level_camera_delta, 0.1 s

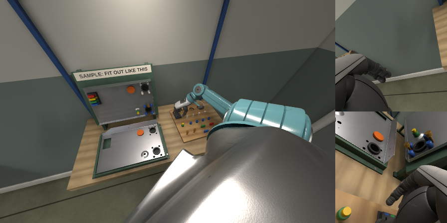R 81 557 505, 1 100 1, -100 1 8, 16, tips 15 24 124, 16 68 125, 6 44 74. L -447 378 -98, 0 100 0, 76 0 -65, 96, tips 15 12 123, 21 -106 124, 4 -106 125. Base. Head -50 46. Camera 633, 0 72 69, 100 0 0

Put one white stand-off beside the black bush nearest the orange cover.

R543501523500500501491t500501500i500501500m500500501 L500500500 B500500500
